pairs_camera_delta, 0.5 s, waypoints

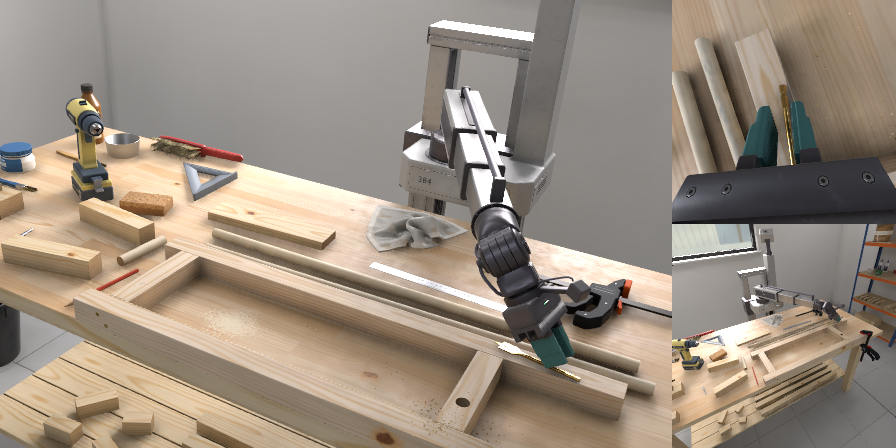R 353 209 1127, 46 89 -1, -63 32 -71, 18. Camera 740, 5 -90 -44

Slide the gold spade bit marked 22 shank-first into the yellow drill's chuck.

position x=-1 y=+11 z=+5 rotation rx=+0.0 ry=+0.0 rz=+0.1
